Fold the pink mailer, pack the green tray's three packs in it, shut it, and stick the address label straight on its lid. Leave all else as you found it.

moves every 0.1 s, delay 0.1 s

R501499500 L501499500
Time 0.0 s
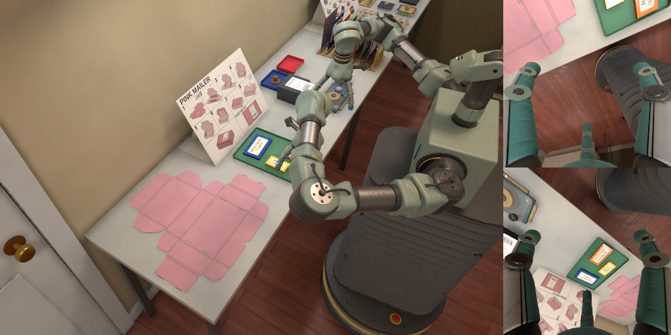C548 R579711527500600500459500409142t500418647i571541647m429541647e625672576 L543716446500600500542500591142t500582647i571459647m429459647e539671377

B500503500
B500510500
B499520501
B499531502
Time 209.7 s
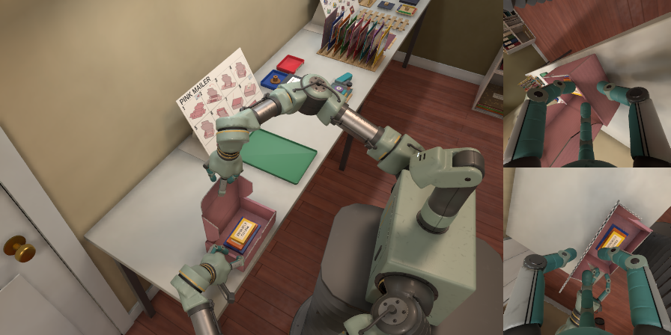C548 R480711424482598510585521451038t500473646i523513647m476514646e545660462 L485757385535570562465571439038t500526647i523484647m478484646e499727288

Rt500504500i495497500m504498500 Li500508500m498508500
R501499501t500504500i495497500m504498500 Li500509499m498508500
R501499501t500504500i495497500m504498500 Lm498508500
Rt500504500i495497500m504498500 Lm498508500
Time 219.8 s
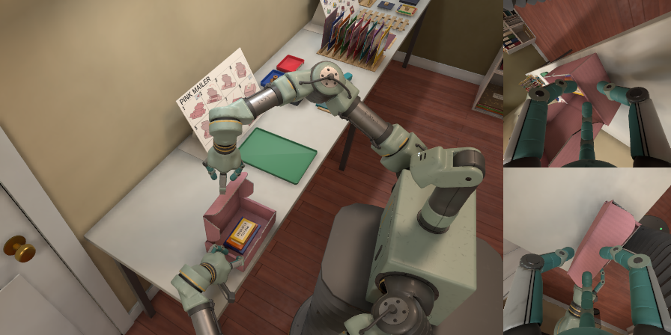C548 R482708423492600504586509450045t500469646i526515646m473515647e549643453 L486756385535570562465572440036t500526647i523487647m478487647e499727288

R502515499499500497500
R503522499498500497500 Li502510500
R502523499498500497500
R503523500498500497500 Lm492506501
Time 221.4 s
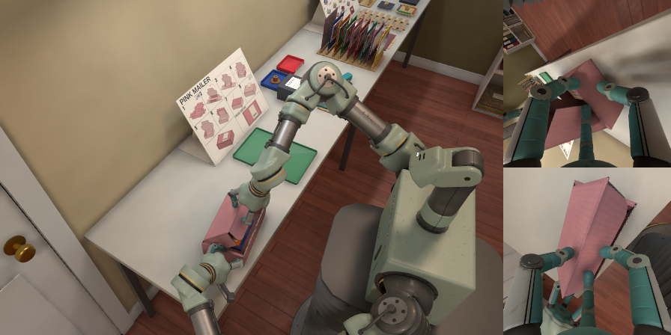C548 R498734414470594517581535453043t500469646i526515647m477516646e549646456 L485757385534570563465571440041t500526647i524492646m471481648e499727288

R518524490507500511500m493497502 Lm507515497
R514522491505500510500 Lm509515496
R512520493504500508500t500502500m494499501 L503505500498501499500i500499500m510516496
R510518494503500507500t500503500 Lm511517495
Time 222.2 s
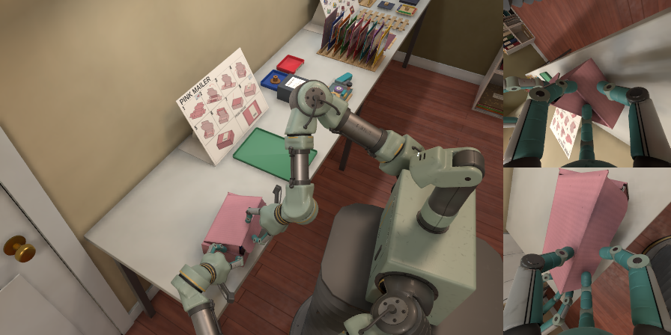C548 R506749409452584527572555458046t500469647i526515647m472514648e541650443 L485757386534570563464572440040t500526647i522487647m472483648e499727288

R504504499494500490500m499500500e503505515 Lm515519492
R502500500491501485500 Lm516520492
R502498500489501482500 Lm513519492
R501498500489500481500m500499500
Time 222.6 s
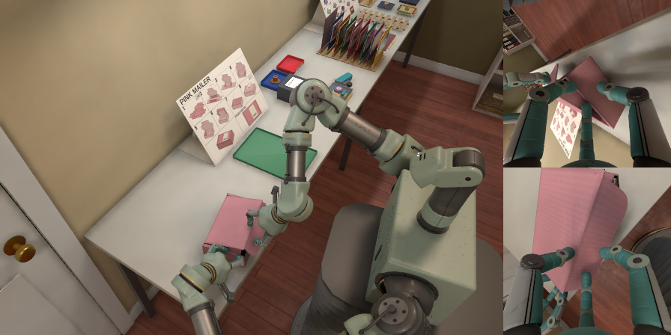C548 R508750408464591521578542454046t500470647i526515647m471515647e541651446 L485757386534570563464572440037t500526647i522487647m476485647e499727288

R501498500488500481500m501500500 Lm514519492
R501499500488500481500m502501499
R501499500488500480500m502501499 Lm513519492
R500500501489500480500 L503506498
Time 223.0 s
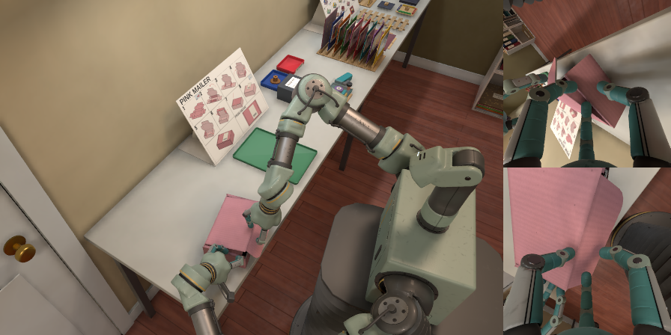C548 R508750408487599507585515450044t500471646i526515647m472515647e544655456 L485757386535570563464572440034t500526647i522487647m481487645e499727288

R500502501489500480500m501500500 Lm509518494
R500505501489500482500t500499500 Lm508518494
R500506501490499483500 Lm507518495
R500506500493499487500 Lm506518495
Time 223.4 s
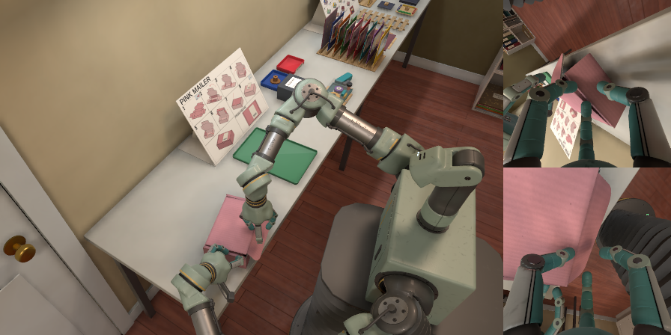C548 R509751408511599494586488450044t500470646i526515647m473515647e543662461 L485756386535570563464572440034t500526647i522487647m481487645e499727288

R501507500495500491500
Rt500499501 Lm505518495
Lm504518495
Rt500498502 Lm504518496
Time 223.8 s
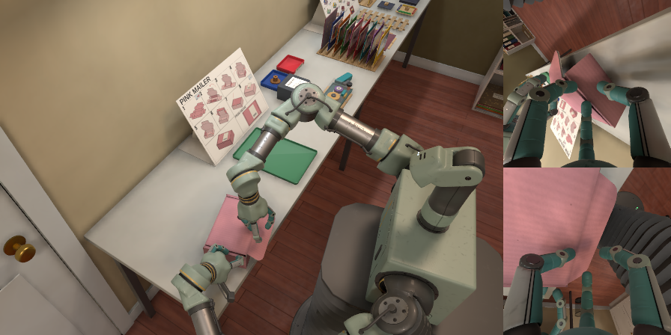C548 R508751408519597488584477451043t500471645i526515647m474515647e542667461 L485756386535570563464572440034t500526647i522487647m481487646e499727288

Lm503518496
Rt500497503
Lm502518496
R504506498499499498500t500496503
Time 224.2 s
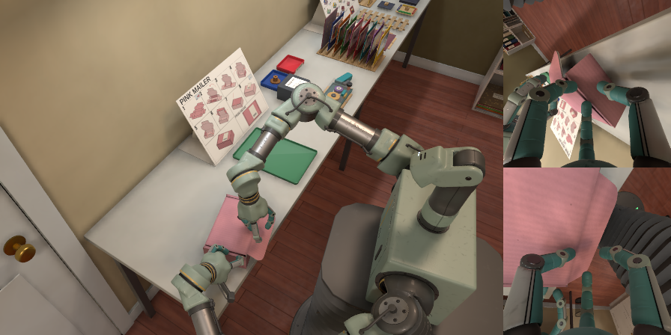C548 R508751408519597488584478450043t500471646i526515647m474515647e542667461 L485756386535570563464572440034t500526647i522487647m480487646e499727288

Lm501517496
hold
Rt500496502 Lm500517497
R503507498
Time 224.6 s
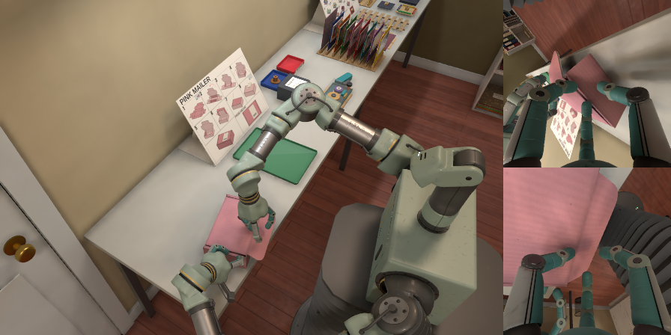C548 R508751408519597488584477451044t500471647i526515647m474515647e542667461 L486756386535570563464572440034t500526647i522487647m480488646e499727288

R503501498t500495502 Lm499517497
R503492498
R503484498500499500500 Lm499517497
R503476499502500503500 Lm498517498
R504473499505500508500t500499500
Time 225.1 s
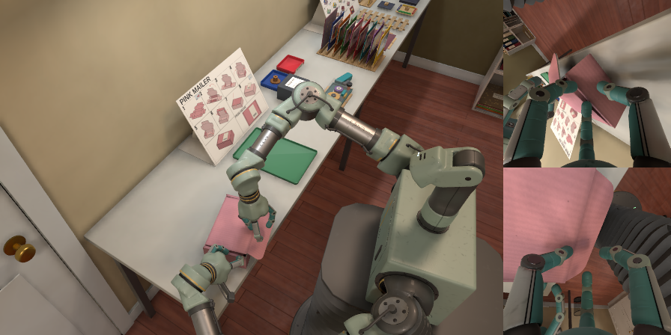C548 R509749407520597488584476451046t500467648i526515647m474515647e543665461 L486756386535570563464572441034t500526647i522487647m480487646e499727288

R506472498508500513500t500501499 Lm497517498
R507471497510500517500
R507471496510500518500t500502499 Lm497517498
R508471495511500519500t500502499 Lm496517498
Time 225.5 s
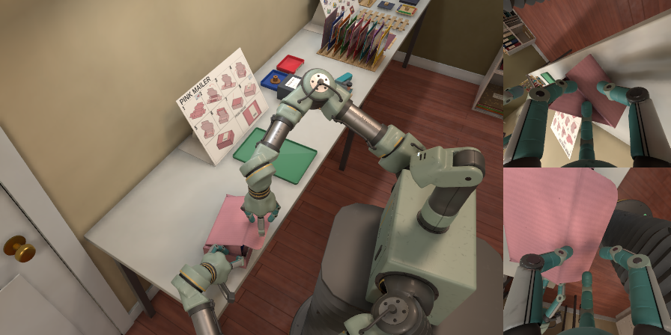C548 R510739407506600496586493450046t500467648i526515647m474515647e547654460 L486756385535570563464572441035t500526647i522487647m479487646e499727288

R509473495511500519500t500502499
R512474494511500519500
R514475493511500519500 Lm495517498
R515475492511500519500
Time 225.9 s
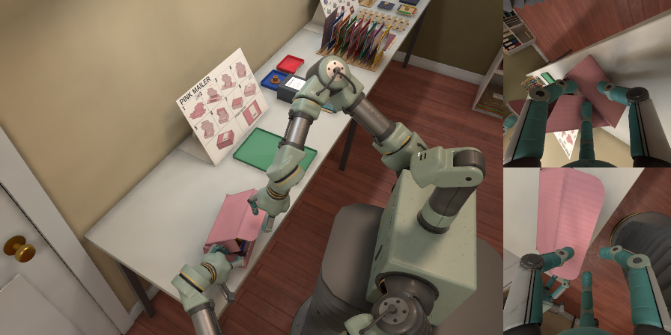C548 R513728405479597512584524451045t500469647i526515647m474515647e553641455 L486756385535570563464572441035t500526647i522487647m479487646e499727288

R515477492511500519500e515466467
R511483494508500513500 Lm495517498
R506491497504500507500 Lm494517498
hold
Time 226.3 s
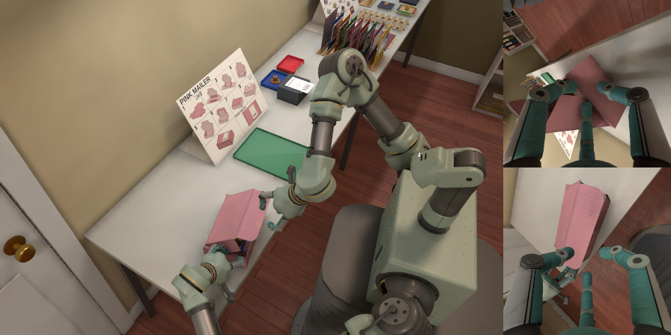C548 R517721403461589523577546455045t500469647i526515647m474515647e558628444 L486756385535570563464572441035t500526647i522487647m479487646e499727288

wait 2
Lm494517499
hold
Lm493516499
hold
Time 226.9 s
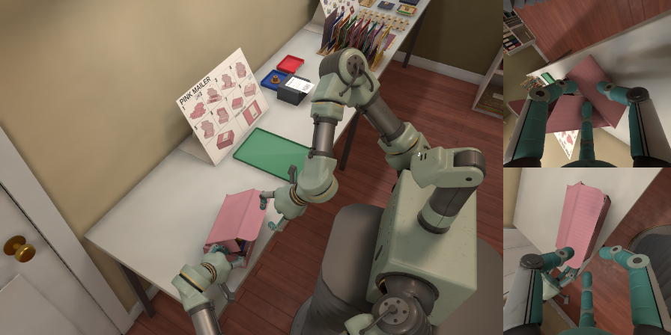C548 R517720403459588524576547456045t500469647i526515647m474515647e558628443 L486756385535570563464572441035t500526647i522487647m479487646e499727288

hold
L501501500m493517499
L501495500497498499500
R501500501 L502492500498495499500
R501500502500499501500 L504493501498491499500m495513499
R499504505501496503500 L506495501499488499500m499507499
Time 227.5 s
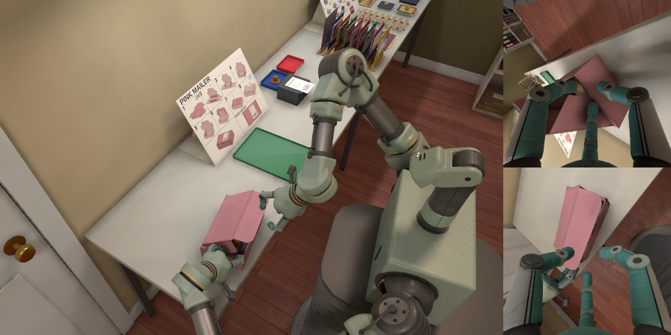C548 R517720403459588524576547456045t500469647i526515647m474515647e558628443 L486754385533570563466571439037t500526647i522487647m472497646e498726288

R497508510503492506500 L507497502499486500500m501503499
R495514515504488508500 L506499502499487500500m502501500
R493516518504486510500 L505502502500490500500m504493501
R494515516504487509500 L503506502500494500500m505488501
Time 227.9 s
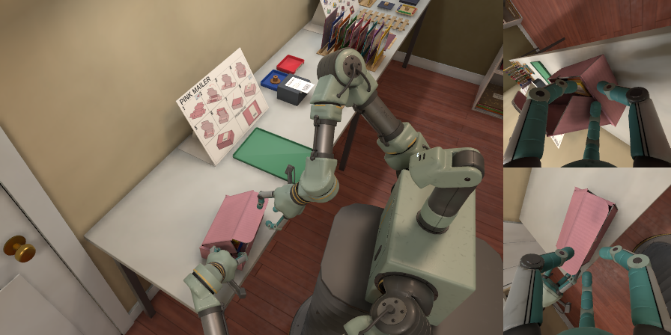C548 R515724406450584522577554466045t500469647i526515647m474515647e558629445 L487754386523571567477571433037t500526647i522487647m472501646e501728284

R496511512503490507500 L502510501m504488500
R498506507502494505500 L502511501m502491500
L502512500m501495500
L502510501m501497500
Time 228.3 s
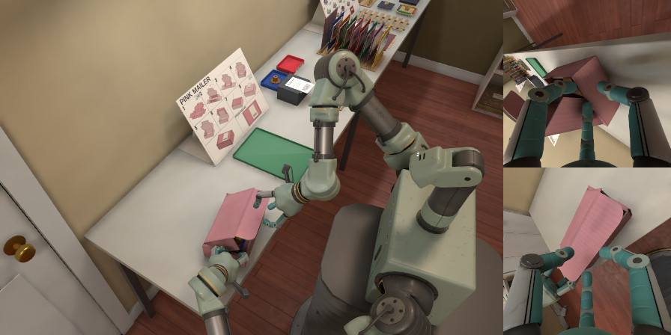C548 R512728410442579518576561476045t500469647i526515647m474515647e557632448 L487756386520570568479571433037t500526647i522485647m477488646e502730283

L502509502i500504500
hold
Li499507500m501502501
Li498508500m500503501
